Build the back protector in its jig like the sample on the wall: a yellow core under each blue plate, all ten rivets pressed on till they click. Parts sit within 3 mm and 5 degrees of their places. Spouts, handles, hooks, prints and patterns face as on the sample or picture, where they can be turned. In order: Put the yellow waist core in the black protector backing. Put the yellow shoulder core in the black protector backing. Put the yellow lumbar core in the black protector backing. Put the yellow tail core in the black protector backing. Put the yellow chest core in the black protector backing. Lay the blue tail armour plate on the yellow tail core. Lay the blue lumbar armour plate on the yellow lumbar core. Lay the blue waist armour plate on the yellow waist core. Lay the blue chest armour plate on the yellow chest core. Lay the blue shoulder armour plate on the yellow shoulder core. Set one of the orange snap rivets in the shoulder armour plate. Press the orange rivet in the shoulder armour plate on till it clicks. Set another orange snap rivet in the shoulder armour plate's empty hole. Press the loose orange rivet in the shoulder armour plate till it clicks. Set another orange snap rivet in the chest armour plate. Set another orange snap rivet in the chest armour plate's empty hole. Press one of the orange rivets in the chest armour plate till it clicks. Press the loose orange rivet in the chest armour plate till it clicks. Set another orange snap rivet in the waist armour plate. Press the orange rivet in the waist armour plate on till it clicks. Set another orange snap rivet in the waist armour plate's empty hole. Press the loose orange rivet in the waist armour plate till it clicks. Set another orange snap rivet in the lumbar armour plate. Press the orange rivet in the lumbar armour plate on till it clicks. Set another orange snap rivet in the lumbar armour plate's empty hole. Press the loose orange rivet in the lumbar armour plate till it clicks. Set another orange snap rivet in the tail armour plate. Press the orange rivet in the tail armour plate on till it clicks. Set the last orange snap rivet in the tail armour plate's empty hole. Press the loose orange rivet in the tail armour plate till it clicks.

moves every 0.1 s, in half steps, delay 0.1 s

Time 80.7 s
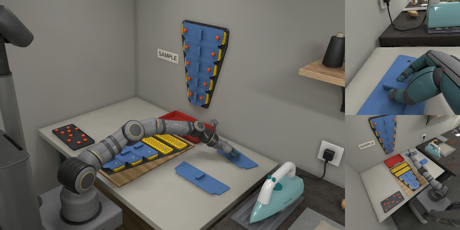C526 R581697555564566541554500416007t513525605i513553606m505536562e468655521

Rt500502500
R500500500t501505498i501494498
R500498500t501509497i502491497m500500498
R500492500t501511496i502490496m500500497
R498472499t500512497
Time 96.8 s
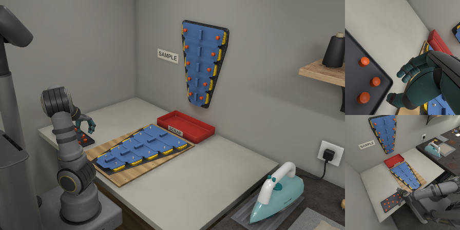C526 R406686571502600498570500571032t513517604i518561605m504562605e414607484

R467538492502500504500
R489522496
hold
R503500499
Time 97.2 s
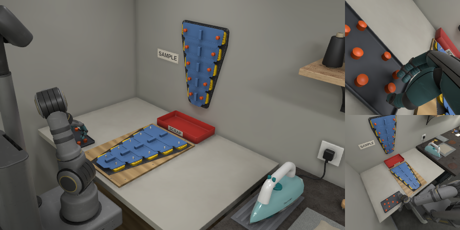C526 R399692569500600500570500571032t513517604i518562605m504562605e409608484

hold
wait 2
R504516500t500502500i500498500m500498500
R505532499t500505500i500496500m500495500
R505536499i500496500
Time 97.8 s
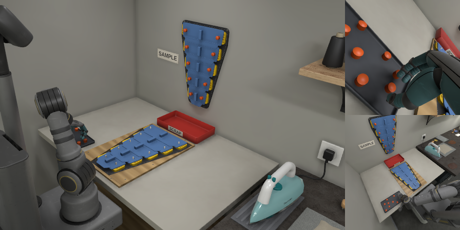C526 R399692569500600500570500571031t513517604i518561605m504561605e408608484

R503524499t500504500i500496500m500495500
Rt500504500i500496500m500495500
Ri500496500m500495500
R503500499t500503500i500496500m500495500
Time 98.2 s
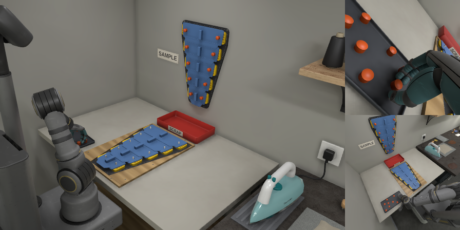C526 R400697569500600500570500571021t513523604i518556605m504555605e406609485

Rt500503500i500496500m500495500
R503496499t500504500i500495500m500495500
R503490499t500504500i500495500m500495500
R504472500t500501500i500499500m500499500
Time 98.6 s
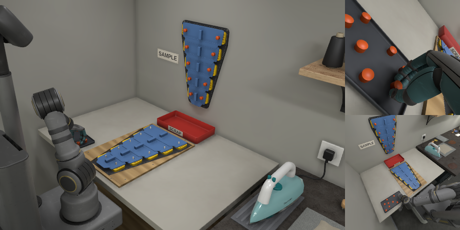C526 R400697569500600500570500571013t513525605i518552605m504550605e406609485

R511452504t500506498i500498499m500499499
R546438521t501509497i500496498m500499498
R586436540
R627452557t500508498i499494498m500496499
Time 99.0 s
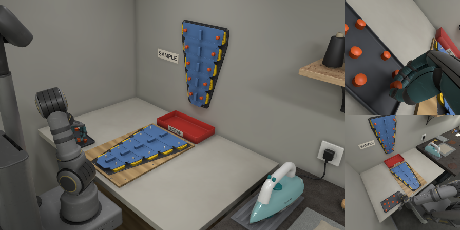C526 R401691570500600500570500571011t513527604i518551605m503549605e410608484

R645474569e509504524
R657490573e491512541
R660496575
R662498576
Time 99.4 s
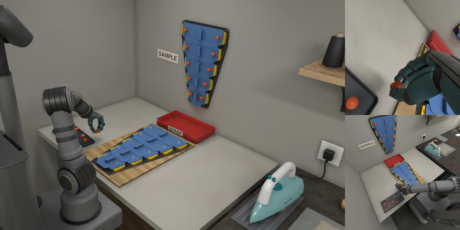C526 R423685580500600499570501571010t513527604i517550605m503548606e413608488

R664498577
R662500576
R662500576
R660502575502500501500
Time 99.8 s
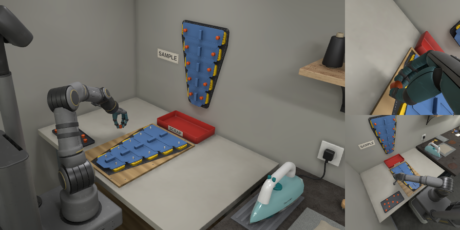C526 R449685593500600499570500571010t513526604i517550605m503548606e414612500

R655502572
R630508559
R599512545
R558510528
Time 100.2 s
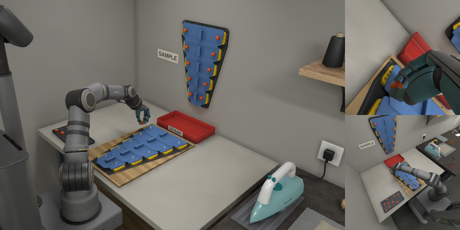C526 R475685604500600499570501571010t513526604i517550605m503548606e426621515

hold
hold
hold
R501500498
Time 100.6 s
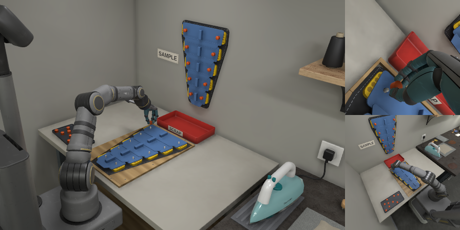C526 R482687608500600500570500571010t513526604i517550605m503548606e430625519

hold
R501506498
R503518499
R502526501
R503528499
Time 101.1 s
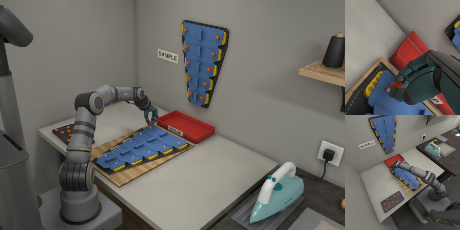C526 R482688608500600500570500571010t513526604i517550605m503548606e430625519

R501522498
R501516498
hold
R500504500
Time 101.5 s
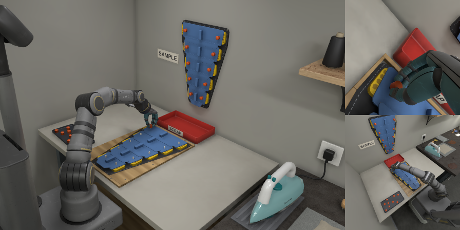C526 R482692608500600500570500571010t513526604i517550605m503548606e430626520

hold
R501500498
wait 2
R503502499t500504499i500498499m500498499
R503506499t501500500i500499500m500499500
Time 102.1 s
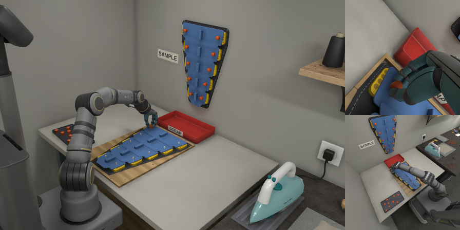C526 R482693608500600500570500571010t513526604i517550605m503548606e430626520

R501504498t500499500i500501500m500501500
R501498498t500499500i500502500m500502500
R499486497t500498500i500503500m500503500
R499476497t500497500i500503500m500503500
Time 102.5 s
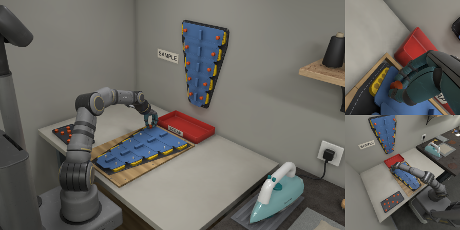C526 R482693608500600500570500571014t513525605i518552605m503550606e430626520

R492472490t500495500i500505500m500508500
R484476484t500497500
R480488479
R484500481
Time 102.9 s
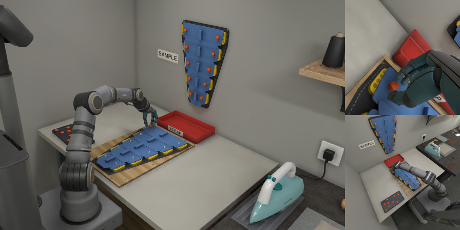C526 R480689607500600500570500571024t513521605i518557605m503557606e429624519

R490512489
R496518495
R501524498
R501532498
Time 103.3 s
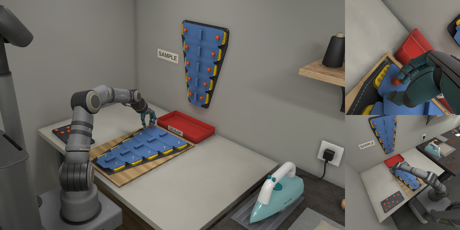C526 R479690605500600501570499571025t513521605i518558605m503558605e428622517

R501534498
Ri500502501m501502501
R499530497
Rm501503502
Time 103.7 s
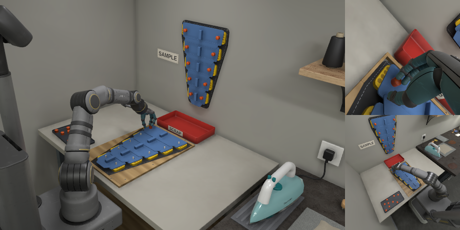C526 R479691605501600502570497571023t513520605i518556604m503556604e427622517

Ri500503502
Ri500504502m500504502
R499520497t500497500i500508502m500508502
R499502497i500509501m500509502
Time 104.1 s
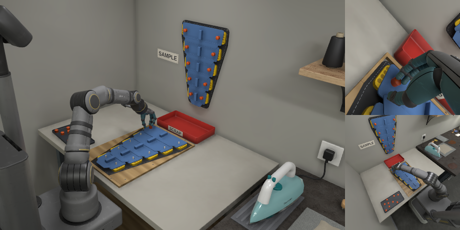C526 R479690605501600503570497571024t513520605i518557605m504557604e427622517

R480488490493492503500i501509501m500509502
R446480477496478502500i501509501m500508502
R407478460499460502500t500499500i500504500m500506501
R378484447499448502500i500498500m500499500
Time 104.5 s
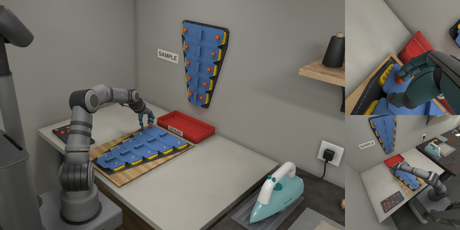C526 R474689603500600500565499576036t513518605i518566606m504566607e427620515

R365492442499442502500i500496499m500496499
R358498441498440499500m500495499
R357498440500440500500i500498500
R355498439500440500500
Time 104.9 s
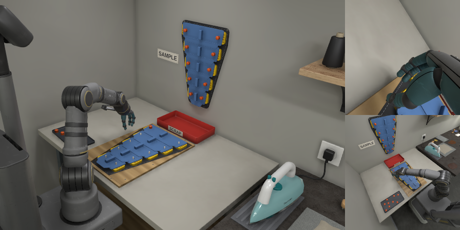C526 R452687594500600501538499592033t513517605i518562605m504563606e425611500

R355498439499438502500
R355498439499438502500
R357502440499440502500
R362506443499442502500
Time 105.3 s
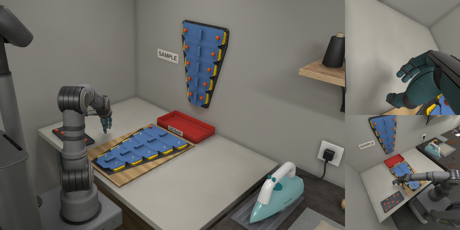C526 R427687584500600501504499600032t513517605i518562606m504562606e426607488

R381516449499450502500
R411528463497462501500
R446530477499476502500
R474522489
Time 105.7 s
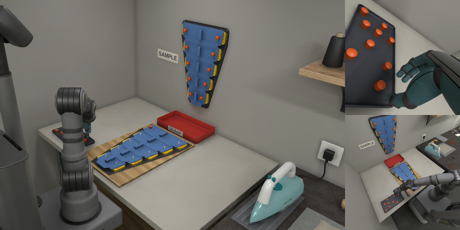C526 R408690577500600500477500597032t513517605i518562606m504562606e425606483

hold
hold
R503500499500500500500
hold
hold
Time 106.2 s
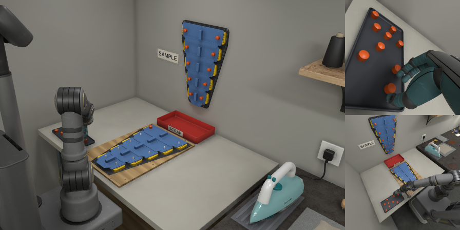C526 R406692576500600500473500596032t513517605i518562606m504562606e425606484

R502516501t500502500i500496500m500497500
R502530504498500499500t500505500i500494500m500494500
R502534504i500494500
R502524501t500505500i500493500m500494500
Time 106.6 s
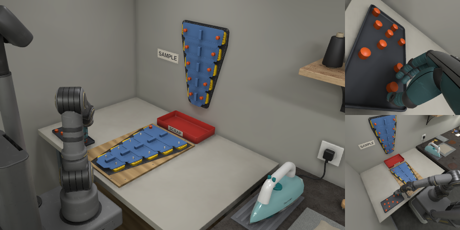C526 R406695576500600500473500596026t513520605i518558606m504558606e424606485

Rt500505500i500493500m500494500
Ri500493500m500494500
Rt500504500i500493500m500494500
Rt499500500i500497500m500494500
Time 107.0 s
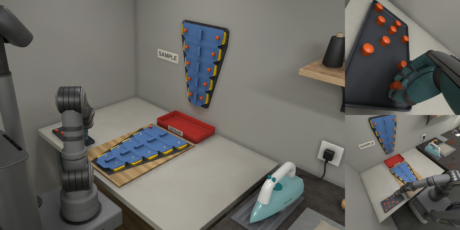C526 R406698576501600500473500596014t513524605i518551606m504551606e424607487

R503496499i500498499m500494500
R503492499t500503499i499496498m500499499
R503474499t501509498i499493498m500499499
R510454499t501512497i499493498
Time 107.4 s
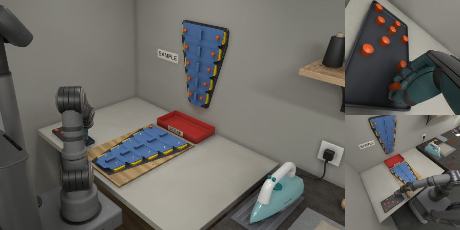C526 R406697576500600500474501596012t512523605i518548606m504547606e424606487

R542438500t501510498m500498499
R583436498
R625450498i500493498
R649470496
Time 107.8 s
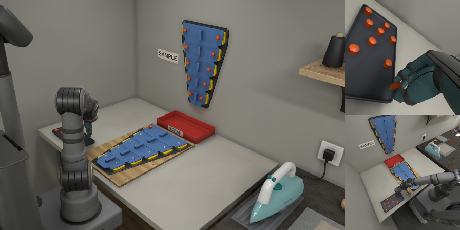C526 R414688576501600500474500596010t512525605i518548606m504548606e426606482

R664488496
R667496498t501510497
R668500496i499493497
R668500496
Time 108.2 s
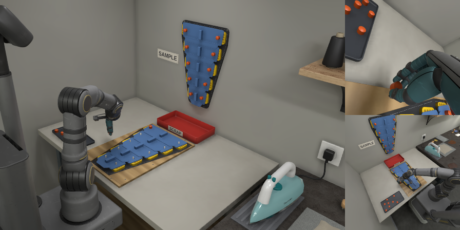C526 R440685575500600500474500596010t512525605i518548606m504548606e429606482

R668500496500500500500m500497498e524516561
R668500496e529524571
R668500496
R668500496
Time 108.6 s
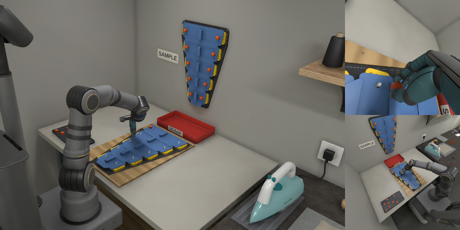C526 R467685574500600499473500596010t512525605i518548606m503547605e433608491

R667500493
R666500495
R664500496
R656502496
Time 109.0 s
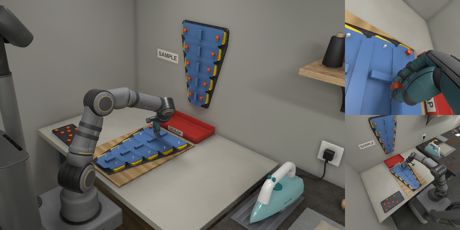C526 R495685574500600499473501596010t512525605i518548606m503547605e443615503

R631506495
R598510496
R558508497
hold
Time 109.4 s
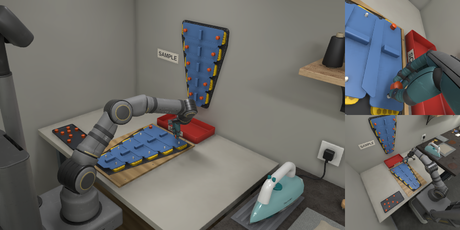C526 R516686573500600499473501596010t512525605i518548606m503547605e458627510

hold
R502500501
hold
hold
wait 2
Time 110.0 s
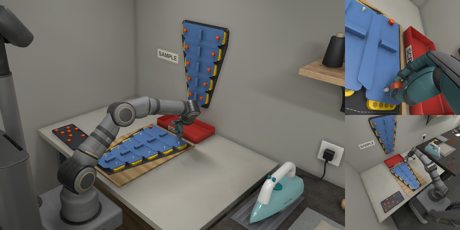C526 R518687573500600500473500596010t512525605i518548606m503547605e460629511

hold
R498498499
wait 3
R499514502
R498528503
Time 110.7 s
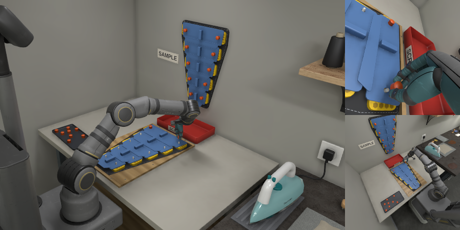C526 R518687573500600500474500596010t512525605i518548606m503547605e460629511

R498534503
R499528502
R500518500
R501512498
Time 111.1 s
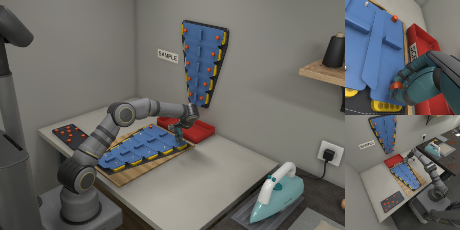C526 R517692573500600500473500596010t512525605i518548606m503547605e460630511

hold
Rt502510497i499493498m500498500
hold
hold
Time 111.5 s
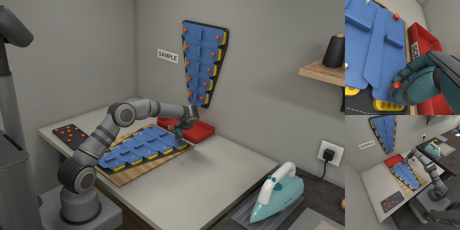C526 R517693573500600500474500596010t513526604i518548606m503548605e461630511

R500504500t501505499i500496499m500499499
R500506500t499500500i500500499m500500499
Rt500499500i500501499m500501499
R500498500t500498500m500502500
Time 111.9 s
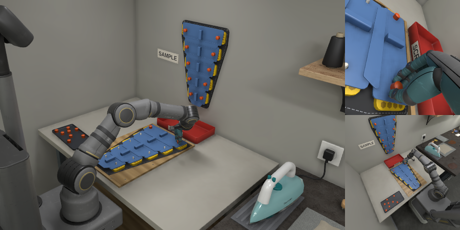C526 R517693573500600500473500596012t512524605i518549606m503548605e461630511

R501486498t500498500i500502500m500503500
R502472497t500497500i500503500m500503500
R505470484t500495500i500509500m500508500
R508474475t500497500
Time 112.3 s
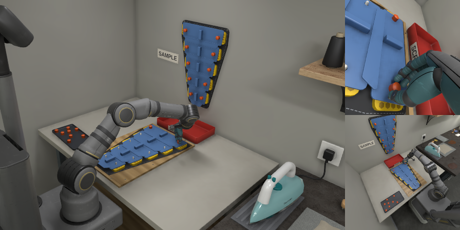C526 R517691573500600500473500596017t512522605i518552605m503552605e460630511

R509488470t500499500i500505500
R507502474
R503512483e499500502
R502518492e499504506
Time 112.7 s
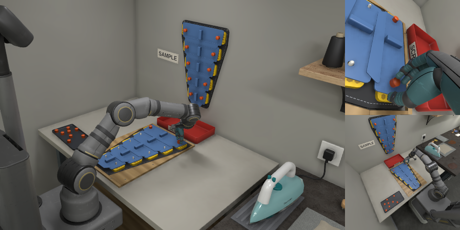C526 R518690569500600500473500596026t512520605i518558605m503558605e460628509

R501524498
R501532498t500501500
R501534498m500501501
Ri499501501
